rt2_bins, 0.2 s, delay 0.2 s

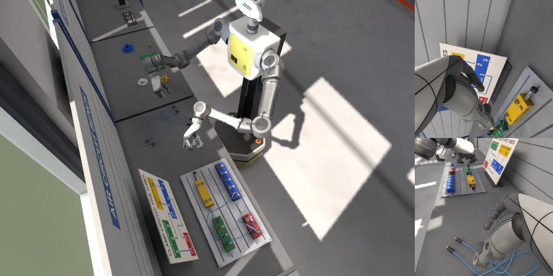R 597 -151 217, -41 36 -84, 66 75 0, 15, tips 16 29 122, 18 72 123, 7 47 80, -11 43 71. L 700 297 227, 12 70 -71, -98 18 0, 14, tips 16 -29 122, 18 -73 124, 6 -47 80, -11 -43 71. Base. Camera 1058 889 1406, -33 -43 -84, -80 60 0

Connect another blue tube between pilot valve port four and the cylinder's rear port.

0 128 129 128 128 128 128 219 128 128 128 128 128 128 128 128 128 128 128 128 129 129 127 128 128 128 220 128 128 128 128 128 128 128 128 128 128 128 128 128 128 128
